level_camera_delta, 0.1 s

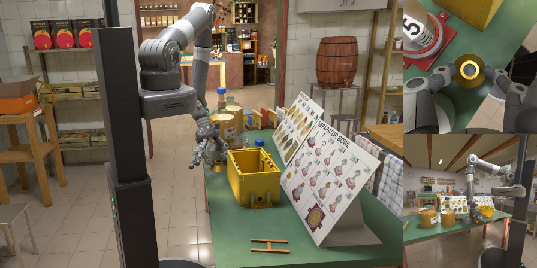R 50 588 1353, 33 83 -45, -81 0 -58, 50, tips 0 -38 176, 30 125 157, 0 36 178, -30 125 157. Base. Camera 629, -1 32 95, 100 4 0

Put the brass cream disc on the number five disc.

R500500500500500500493t500505500i500500500m500495500r500500500 B500500500
